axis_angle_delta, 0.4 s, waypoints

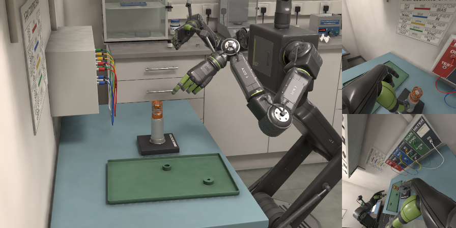R 354 -202 1145, -1 100 -6, 96 -1 -27, 96, tips 15 -12 123, 21 106 124, 4 106 125, -13 107 122, -28 104 102. L 520 189 1044, 54 -44 -72, -65 -76 -2, 47, tips 15 -4 124, 15 -89 125, 6 -44 75, -10 -40 66, -21 -39 60. Base. Camera 987 1615 1519, -27 -89 -36, -96 29 0

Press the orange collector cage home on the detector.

right position: 0.0 0.0 0.0
left position: -2.1 1.8 0.4; rotation: -0.71 -0.71 0.02 6.1; gripper: 4.7; thumb: 0.0 0.0 0.0; index: -0.1 0.0 0.1; middle: 0.0 0.0 0.0; ring: 0.0 0.0 -0.1; little: 0.1 0.1 0.0
base: 0.0 0.0 0.0
